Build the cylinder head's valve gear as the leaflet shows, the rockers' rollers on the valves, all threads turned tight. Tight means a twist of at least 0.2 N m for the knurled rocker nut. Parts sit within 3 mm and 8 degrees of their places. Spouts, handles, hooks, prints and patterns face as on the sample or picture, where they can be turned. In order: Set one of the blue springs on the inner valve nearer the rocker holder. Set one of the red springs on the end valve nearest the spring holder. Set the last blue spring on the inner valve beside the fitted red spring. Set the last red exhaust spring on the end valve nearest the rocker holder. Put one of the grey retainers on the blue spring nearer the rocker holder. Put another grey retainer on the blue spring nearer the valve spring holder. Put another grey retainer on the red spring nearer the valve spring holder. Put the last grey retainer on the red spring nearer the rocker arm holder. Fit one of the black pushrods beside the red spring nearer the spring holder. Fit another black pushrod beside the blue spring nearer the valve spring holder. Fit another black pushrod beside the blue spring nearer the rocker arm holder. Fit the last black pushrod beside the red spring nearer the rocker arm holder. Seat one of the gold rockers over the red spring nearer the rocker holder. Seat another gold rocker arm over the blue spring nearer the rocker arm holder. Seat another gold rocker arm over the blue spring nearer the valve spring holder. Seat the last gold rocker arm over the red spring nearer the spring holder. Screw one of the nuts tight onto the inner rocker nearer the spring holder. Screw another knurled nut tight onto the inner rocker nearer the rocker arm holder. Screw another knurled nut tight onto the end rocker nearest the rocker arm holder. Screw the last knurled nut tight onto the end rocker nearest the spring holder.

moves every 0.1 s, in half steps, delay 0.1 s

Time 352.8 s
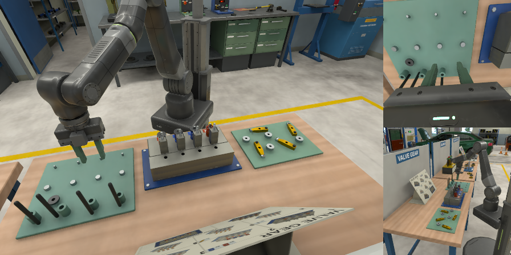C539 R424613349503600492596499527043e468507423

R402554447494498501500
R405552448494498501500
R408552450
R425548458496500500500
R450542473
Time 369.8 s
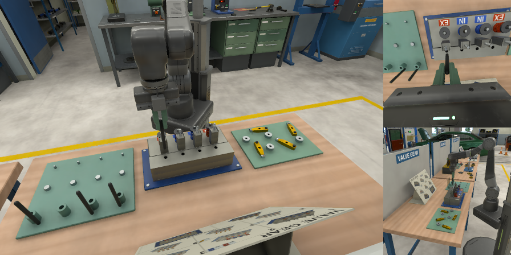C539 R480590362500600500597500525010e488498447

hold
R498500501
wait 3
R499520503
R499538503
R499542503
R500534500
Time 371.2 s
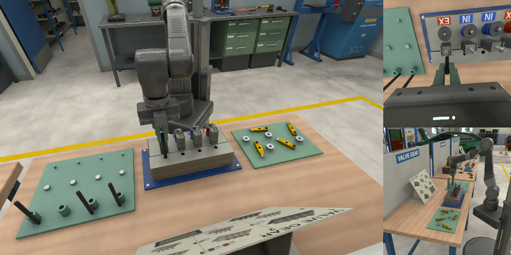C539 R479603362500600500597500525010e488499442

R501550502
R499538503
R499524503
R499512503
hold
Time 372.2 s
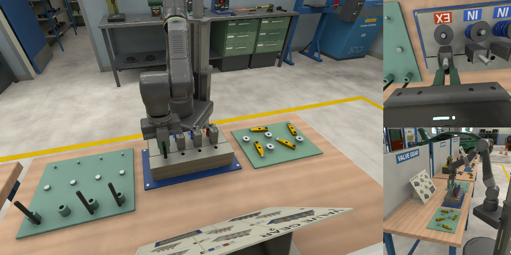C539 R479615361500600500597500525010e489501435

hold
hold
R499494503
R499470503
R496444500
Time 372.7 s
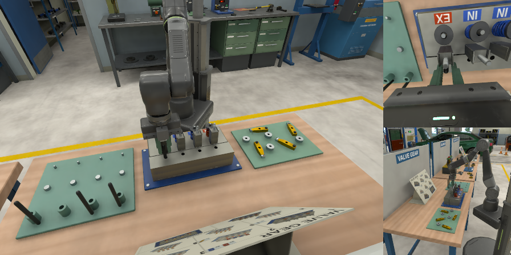C539 R479614361500600500597500525019e489501435

R487432495
R472436487500500500508
R441458473
R412482458
R395500445
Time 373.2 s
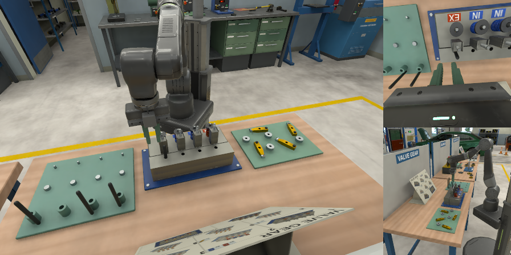C539 R470600357501600500597500525019e487500439

R389504442
R387504443
R388504444499502503500
R388504444
R390504444
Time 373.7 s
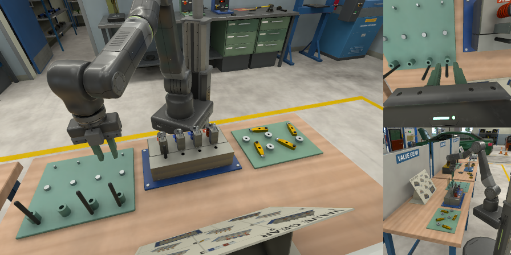C539 R440601341500600500597500524027e476507422

R390504444
R390504444
R390502444
R390504444
R394506448
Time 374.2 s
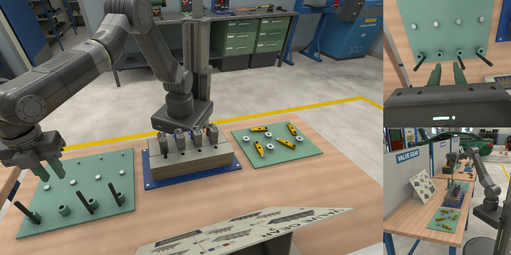C539 R410602325500600500597500524027e461521403

R405508452500502500500
R430512464
R454518477498500501500
R480512490
hold
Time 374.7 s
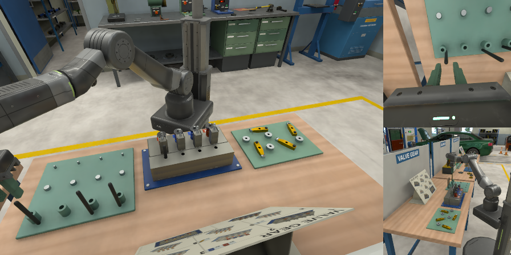C539 R391606316501600500597499523027e447541390

hold
hold
hold
R503498501
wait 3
R502518504
R504538503
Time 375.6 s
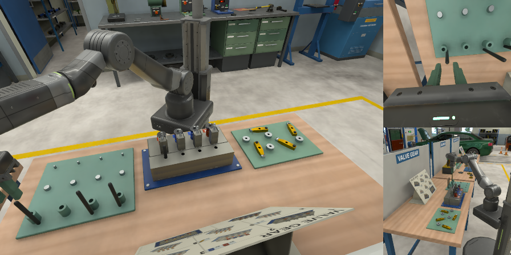C539 R391606315500600500597500523027e446542389

R503544501
R501538502
R501530502
R501522502
R501510502
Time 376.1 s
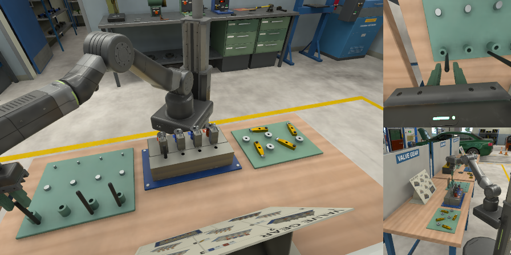C539 R391616315500600500597500523027e446543389

hold
hold
R501498502500500500482
hold
hold
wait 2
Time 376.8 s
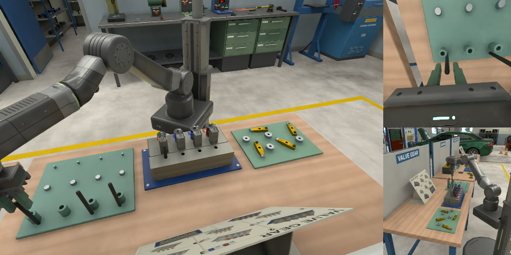C539 R391618315500600500597500523027e446543388

hold
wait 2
R503468501
R506438504
R524430513
R549440525
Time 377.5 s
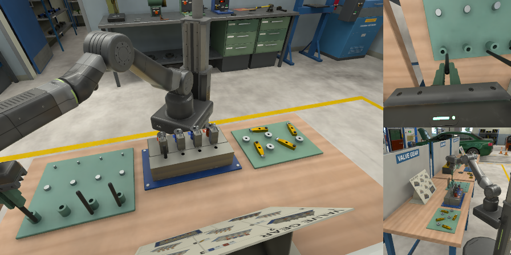C539 R391612315500600500597500523010e446542389

R582450539
R606460552
R616464558
R618466558
R618466558
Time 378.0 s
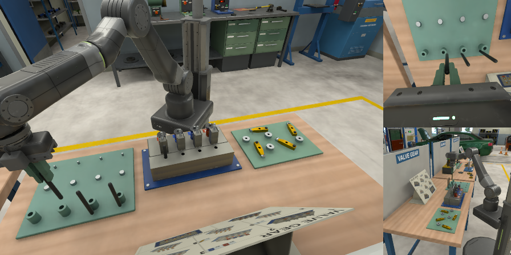C539 R413600326500600500597500523010e461521404

R616466558
R616464558
R616466558
R618466558
R618466558
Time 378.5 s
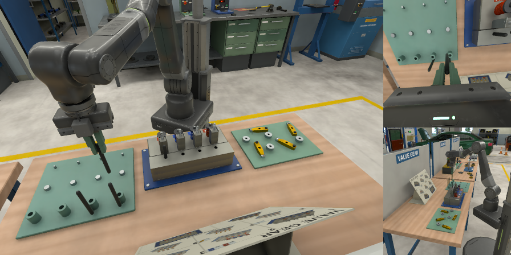C539 R444591341500600500597500523010e477506424

R615466557
R615466557502498499500
R618470558
R615480557
R601500550499500498500
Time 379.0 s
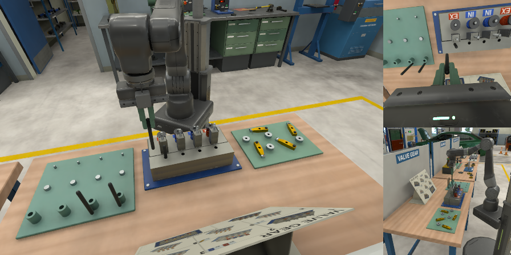C539 R476583356499600500597500524010e487498444

R580520538
R551536525
R526542512
R509528505
hold
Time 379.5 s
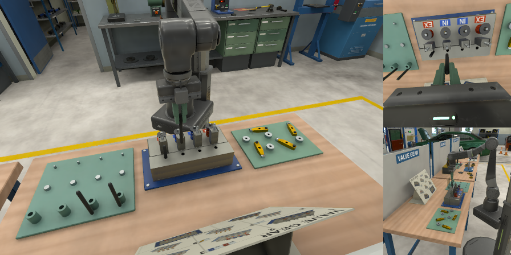C539 R494589365500600500597500524010e490497452

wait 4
R498500501
hold
hold
hold
R498520501
R498540501
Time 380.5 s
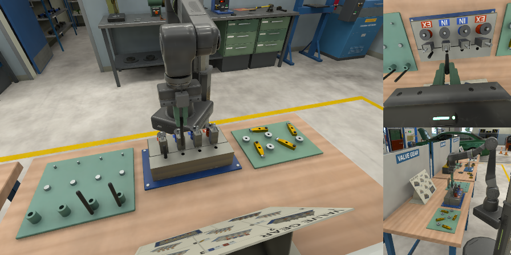C539 R494590365500600500597500524010e490497451

R498544501
R498534501
R499526503
R499524503
R499536503
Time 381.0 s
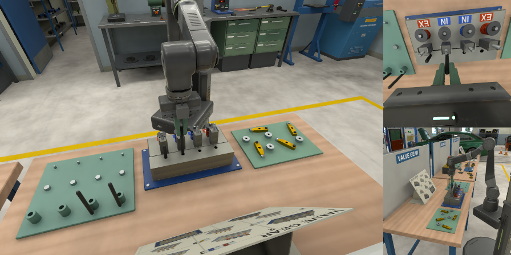C539 R494600365500600500597500524010e491498447

R500548500
R500552500
R499548503
R499538503
R498526501
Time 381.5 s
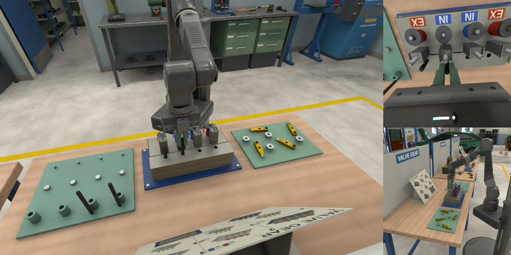C539 R494612365500600500597500524010e493499441

R498512501
hold
hold
hold
R501498502500500500509
hold
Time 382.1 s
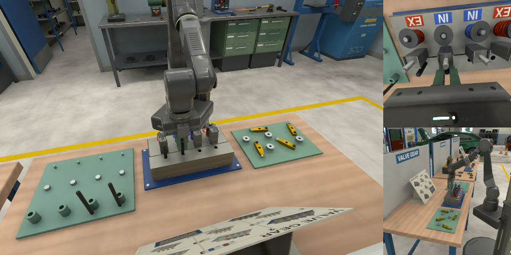C539 R494615365500600500597500524010e493500438

hold
hold
hold
hold
R498482501
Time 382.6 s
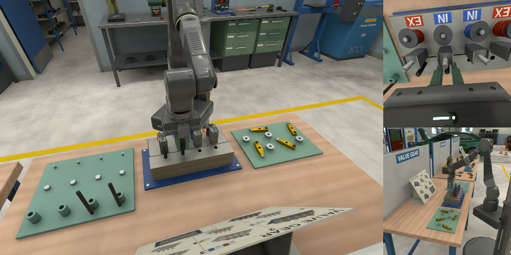C539 R494615365500600500597500524019e493500438

R498452501
R487424495500500500508
R470412483
R444424465
R416450449
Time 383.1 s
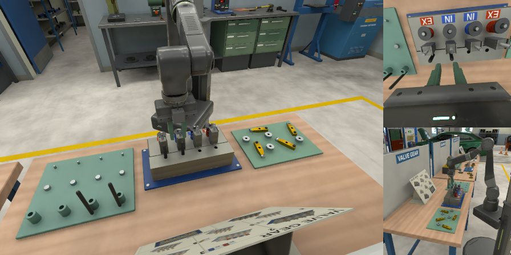C539 R490599362500600500597500524027e491498444

R397480436
R390504430
R387518429
R387522429
R387520429
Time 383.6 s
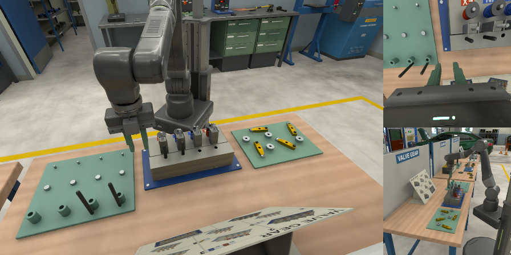C539 R462597345501600501597499524027e484503430

R388520431
R389520433
R394520435
R413522446
R439526464
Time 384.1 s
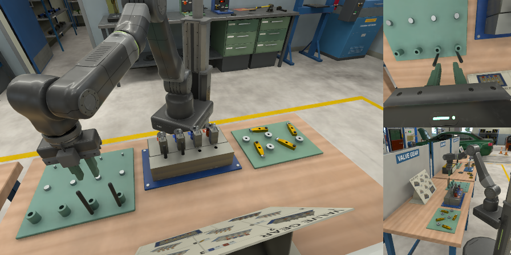C539 R433602326501600501597499524027e471515408

R466522480
R488510493
hold
hold
hold
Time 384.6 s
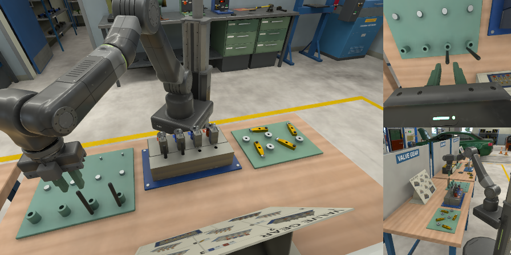C539 R426606322500600500597500524027e466521401

hold
hold
R502498504
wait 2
R501498502
hold
R501502502
R501518502
R501536502
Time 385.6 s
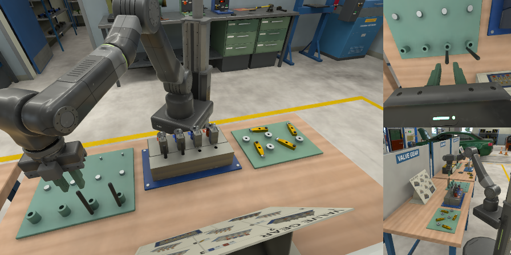C539 R427606322500600500597500524027e467521402

R501544502
R501540502
R499530503
R499520503
R501510502
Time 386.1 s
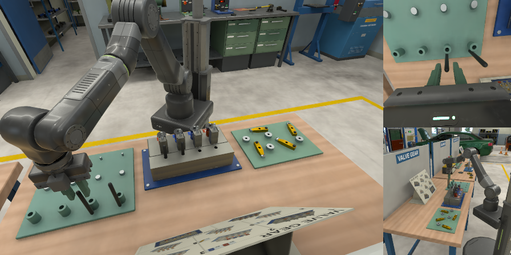C539 R427616322500600500597500524027e466523399

hold
hold
R499498503500500500482
hold
hold
hold
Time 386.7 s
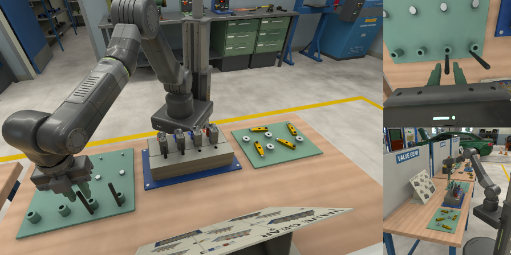C539 R427618322500600500597500524027e466524399

hold
hold
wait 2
R504466503
R507432506
R522400514
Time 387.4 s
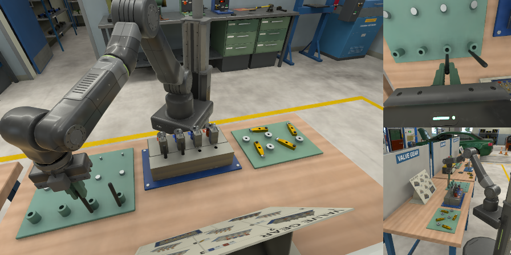C539 R427614322500600500597500524010e466523399

R538388524
R549384530
R557398533
R573432543
R589464553
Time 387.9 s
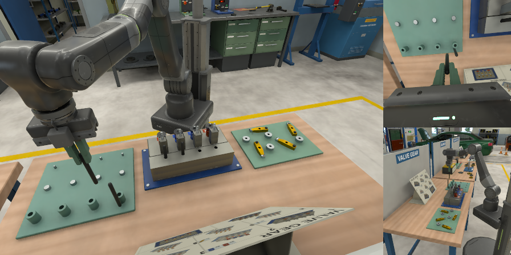C539 R439586329500600500597500524010e473512412

R604484562
R612490565
R616494567
R614494568
R614494568
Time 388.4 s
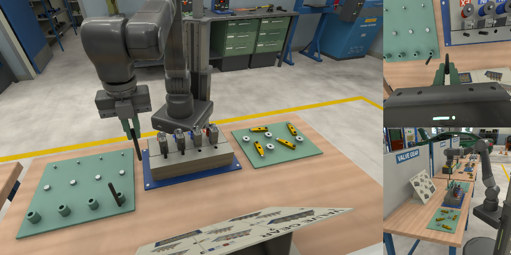C539 R465583344500600500597500524010e485502432

R614492568
R616492567
R613494566
R601508559
R580524549
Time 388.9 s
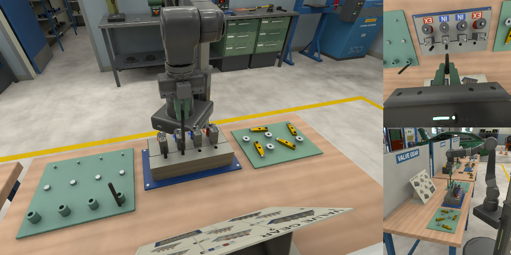C539 R498582363500600500597500524010e491497450

R555536532
R530540517
R512528507
hold
hold
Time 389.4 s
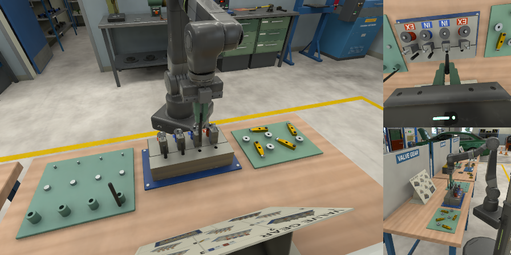C539 R509590369500600500597500524010e492497453

hold
hold
hold
R497500499
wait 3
R497520504
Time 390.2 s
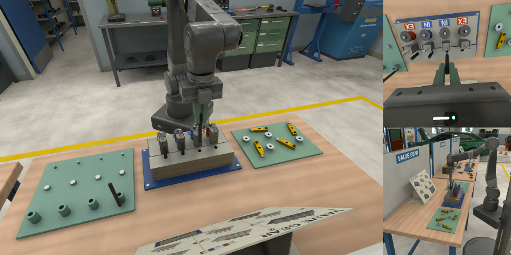C539 R509590369500600500597500524010e492497453

R497540504
R498542501
R500534500
R498526501
R499526503
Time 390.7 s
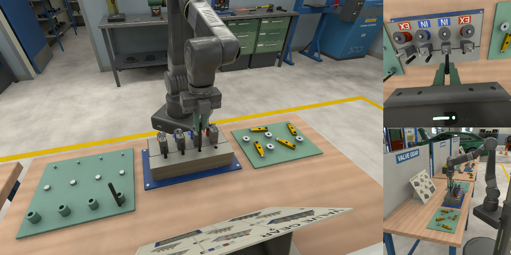C539 R508599369500600500597500524010e494497450

R499534503
R498546501
R498552501
R498550501
R499538503
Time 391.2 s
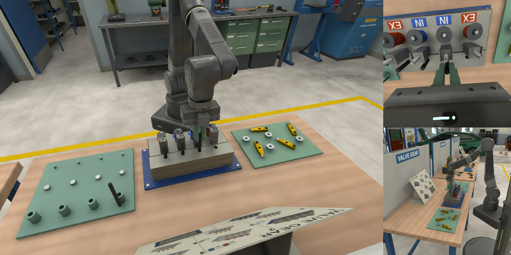C539 R508610369500600500597500524010e496499445

R498524501
R499512503
hold
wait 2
R498498501500500500509
hold
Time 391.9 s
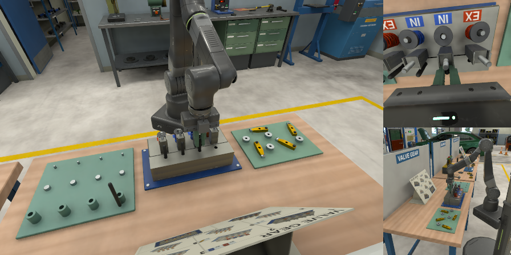C539 R508615369500600500597500524010e497500441

hold
hold
hold
hold
R500484500
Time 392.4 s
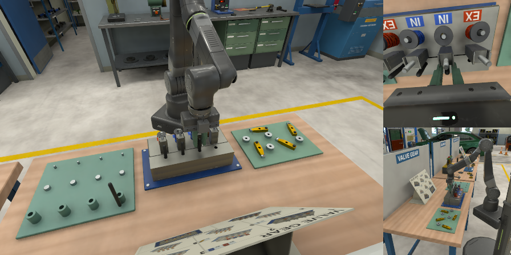C539 R508615369500600500597500524019e497500441

R498456501
R492440497
R480440490
R456458472500500500508
R425478453
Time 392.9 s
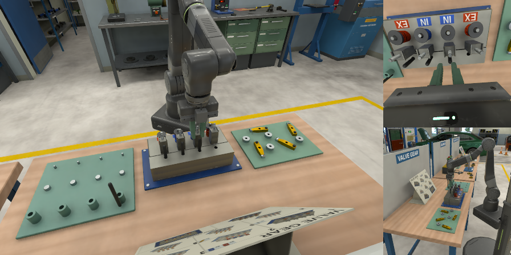C539 R505603367500600500597500524019e495498446

R403496439500498500500
R393502433
R393502431
R393504431
R393504431
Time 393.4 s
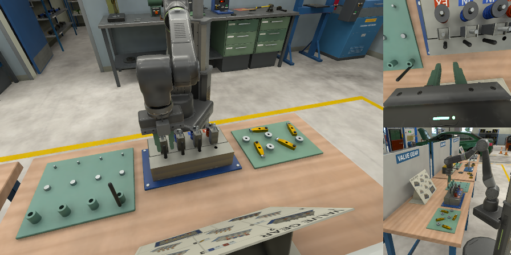C539 R479602350501600500597499525027e490501434

R391504432498498501500
R394504435
R400504437
R418508448
R441514464
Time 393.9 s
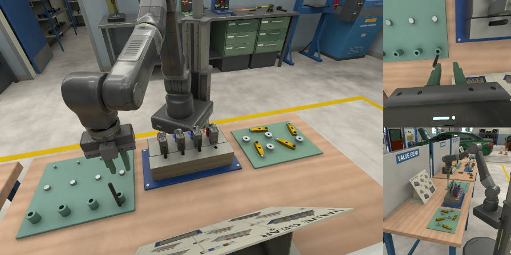C539 R452604332501600500597499526027e480510415

R466514480
hold
hold
hold
hold
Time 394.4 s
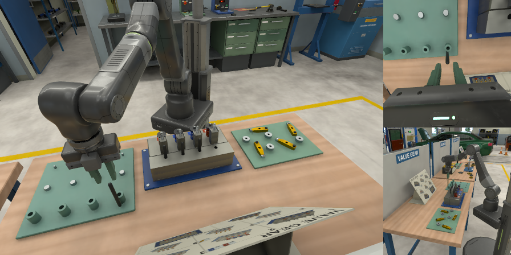C539 R445606328500600500597500526027e476514409

hold
R504500503
hold
R501498502500498500500
hold
hold
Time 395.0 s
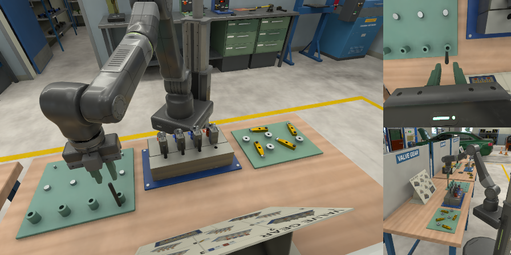C539 R446606328500600500596500527027e476514409

R501518502
R501538502
R501546502
R499538503
R500530504
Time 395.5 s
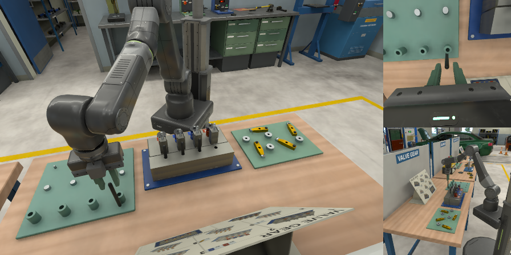C539 R446614328500600500596500527027e476515407

R499522503
R501510502
hold
hold
R499498503500500500482
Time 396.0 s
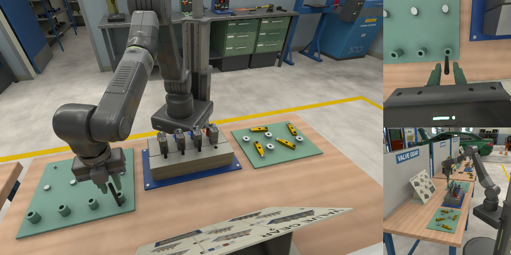C539 R446618328500600500596500527027e475517405

hold
hold
R501498502
hold
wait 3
R501472502
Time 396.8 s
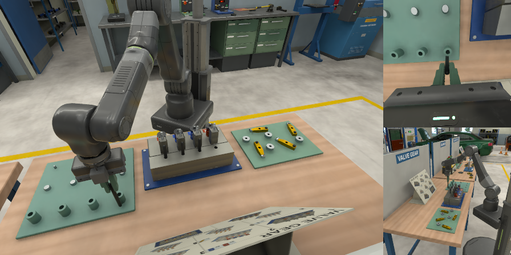C539 R446618328500600500596500527010e475517405

R504444503
R517432512
R534436521
R562446537500502500500
R586454552
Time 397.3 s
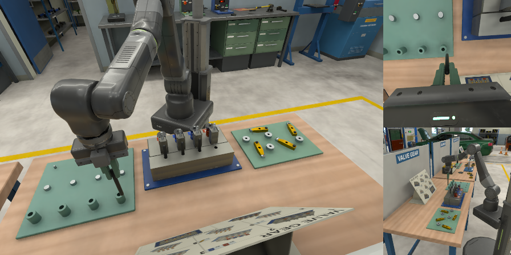C539 R451604331500600500596500527010e478512412

R599458560
R599458560
R599460560
R599460560
R601460559
